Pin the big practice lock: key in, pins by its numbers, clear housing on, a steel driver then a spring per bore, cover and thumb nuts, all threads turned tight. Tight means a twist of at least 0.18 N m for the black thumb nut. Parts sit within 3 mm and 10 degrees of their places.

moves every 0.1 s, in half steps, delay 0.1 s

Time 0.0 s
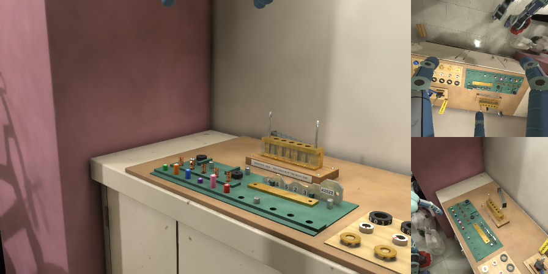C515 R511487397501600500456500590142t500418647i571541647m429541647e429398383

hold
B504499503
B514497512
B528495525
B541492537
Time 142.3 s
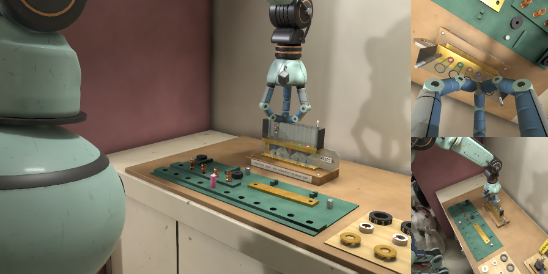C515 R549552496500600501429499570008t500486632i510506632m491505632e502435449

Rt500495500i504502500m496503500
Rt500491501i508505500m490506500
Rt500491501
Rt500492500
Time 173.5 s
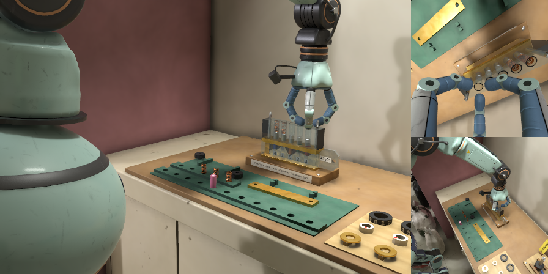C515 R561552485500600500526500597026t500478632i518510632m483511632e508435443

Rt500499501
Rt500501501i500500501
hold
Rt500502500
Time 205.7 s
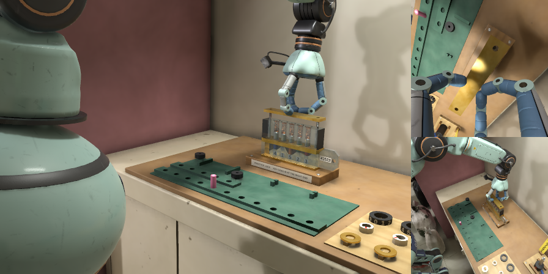C515 R555548495487598487570518569019t500469633i508507629m493507629e508445451

R500514500
R500508500
hold
hold
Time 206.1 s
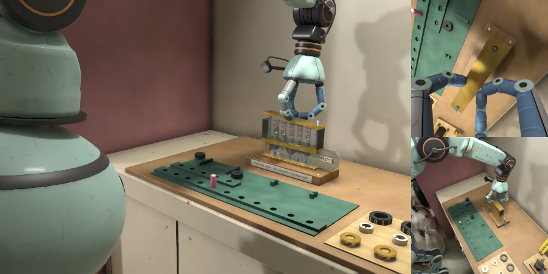C515 R555550495487598487570518569019t500469633i508507628m493507629e509446451

hold
R500500500498500500500
R500500500492498494500
R500500500488498490500
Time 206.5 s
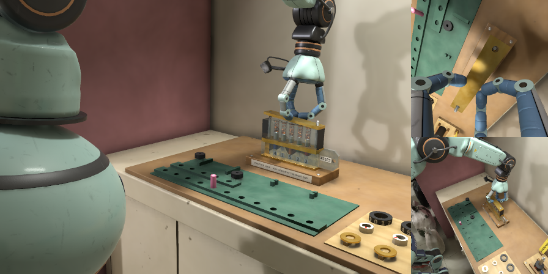C515 R556551494489598484570519569019t500469633i508507628m493507629e508447452

R498502500490498492500
R500506500
R500508500
R500506500
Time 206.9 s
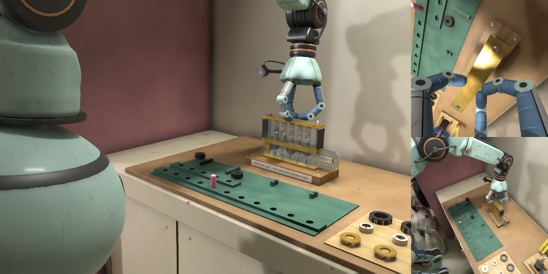C515 R556552494493598480570519568019t500469633i508507628m493507629e507447453

hold
hold
R500500500
hold
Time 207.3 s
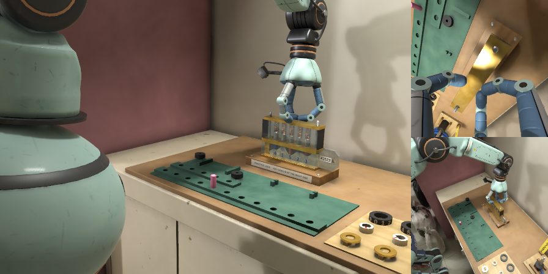C515 R556552494493598480570519568019t500469633i508507628m493507629e507448453

hold
R500502500t500508497i499497499m502496498
Rt500505498i506501501m494500501
Rt500502500i515506504m484506504
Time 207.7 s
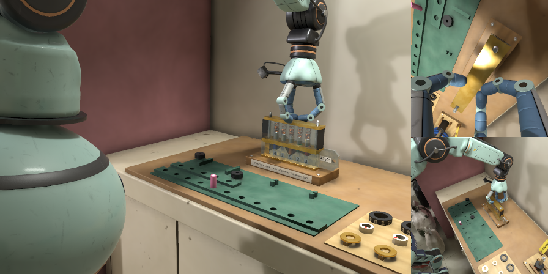C515 R556552494493598480570519568019t500469633i509507628m493507629e507448453

Rt500500501i518508504m480508504
Rt500499501i515507503m483508503
Ri507504501m492504501
Rt500499500
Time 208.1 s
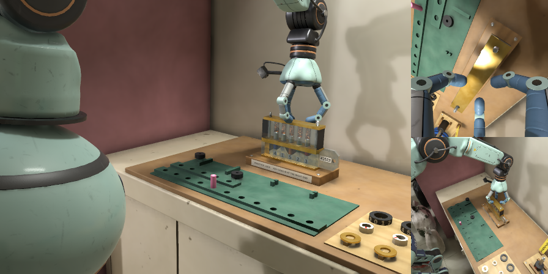C515 R556552494493598480570519568044t500469634i526515632m474515633e507448453

hold
Rt500500499
Rt500501499
Rt500501499
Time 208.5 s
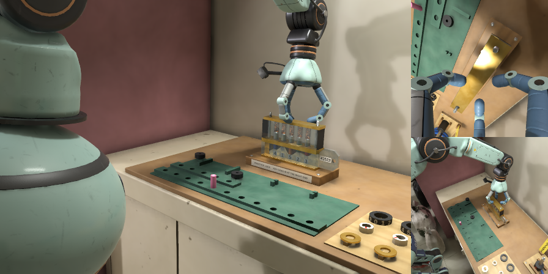C515 R556552494493598480570519568047t500468633i527515632m473515633e507448453

hold
hold
R500482504t500499500i498499500m502499500
R498466506t500499501i496498500m504497500
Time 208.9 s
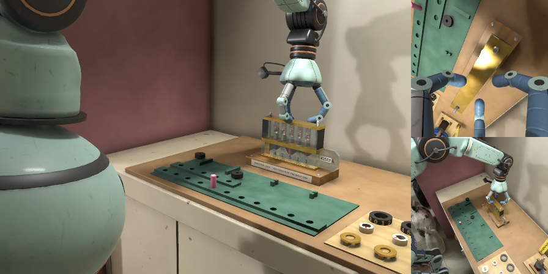C515 R556551495493598480570519568046t500468632i527515632m473515633e507448453

R486464498502494500500i498499500m502499500
R470470488502486500500t500503499i497498499m503498499
R444480473506468500500t500505499i498499500m502499500
R423492461510452498500
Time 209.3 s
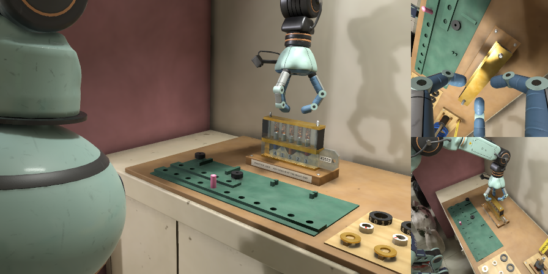C515 R549545492495598482562517577040t500470632i523513632m477513632e502437451

R413508453512442498500t500504500
R411526451512438502500t500503499i497498498m504498498
R417546453512438504500t500499500i500499500m501500500
R427562457512438504500t500502499i496498498m504498498
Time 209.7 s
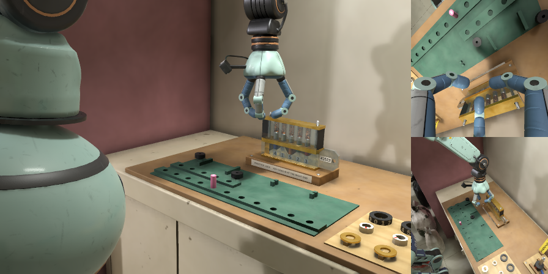C515 R531550482502600491522508597034t500474632i521512631m479512632e493422445

R441578465512438506500t500500501i501501501m498501501
R454586475510442506500t500501501m498501501
R472584484508456506500
R488570492506470504500
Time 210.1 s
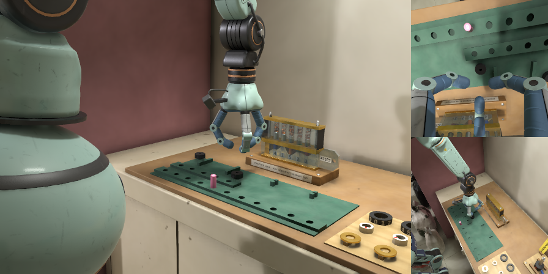C515 R521568476501600499480501598035t500474633i522513632m478513632e496428448

R496542496
hold
R500500500500500500500
hold
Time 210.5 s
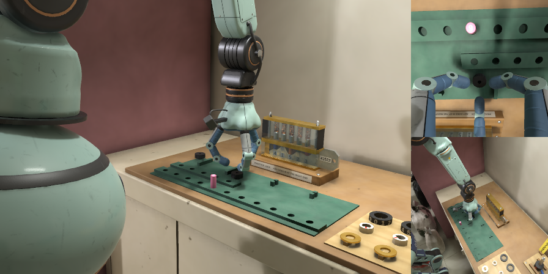C515 R520573476500600500474500597035t500474633i522513632m478513633e498431450

R500502500
R500514500
R500526500
R500530500
R500526500500498500500
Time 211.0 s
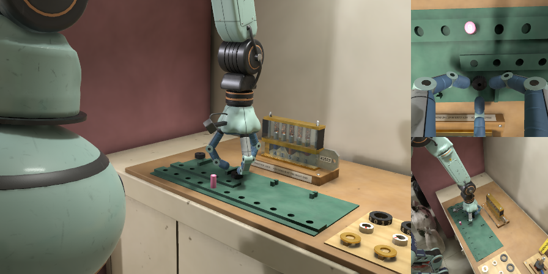C515 R520577476500600500474500597035t500474633i522513632m478513633e500435451

R500518500
R500508500
hold
hold
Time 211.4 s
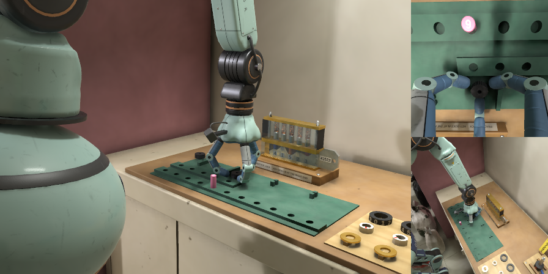C515 R520580476500600500473500596035t500474633i522513632m478513633e501437452

hold
Rt500505500i496498500m504497500
hold
Rt500505500i496497500m504497500
Rt500503500i496497500m505498500
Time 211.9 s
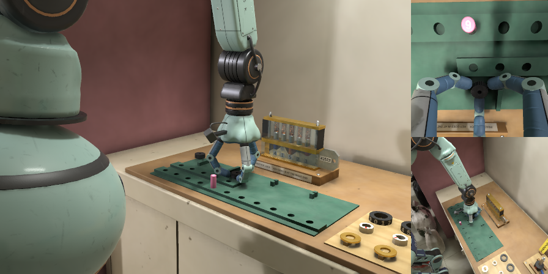C515 R520580476500600500473500596028t500479633i519511632m481511633e501437452

Rt500503500i496497500m505498500
Rt500499500i499500500m501500500
Rt500501498i496498497m504498497
Rt500505496i492496494m508495494
